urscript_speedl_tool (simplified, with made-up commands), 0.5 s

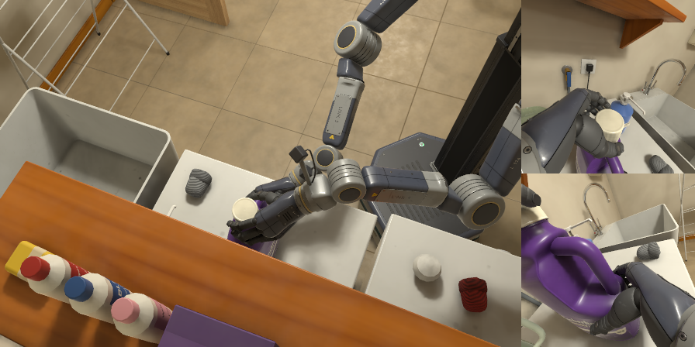R -126 1125 386, -35 48 -81, -92 -2 39, 81, tips 15 -6 125, 21 90 126, 4 90 126, -13 89 122, -28 89 109. L -138 939 350, -69 63 34, 55 15 82, 68, tips 15 -5 124, 21 -88 126, 3 -88 125, -13 -89 121, -28 -90 109. Camera 1214, -10 90 42, 99 11 0

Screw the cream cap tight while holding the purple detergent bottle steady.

right: speedl(in_tool([0.000, 0.000, 0.000, 0.00, 0.00, 0.00]), a=5)
right: rq_move(78)
right: set_thumb([0.000, 0.000, 0.000])
right: set_index([0.000, 0.000, 0.000])
right: set_middle([0.000, 0.000, 0.000])
right: set_ring([0.000, 0.000, 0.000])
right: set_little([0.000, 0.000, 0.000])
left: speedl(in_tool([-0.003, -0.002, -0.001, 1.08, -0.22, -0.91]), a=5)
left: rq_move(73)
left: set_thumb([0.000, 0.000, 0.000])
left: set_index([0.000, 0.000, 0.000])
left: set_middle([0.000, 0.000, 0.000])
left: set_ring([0.000, 0.000, 0.000])
left: set_little([0.000, 0.000, 0.000])
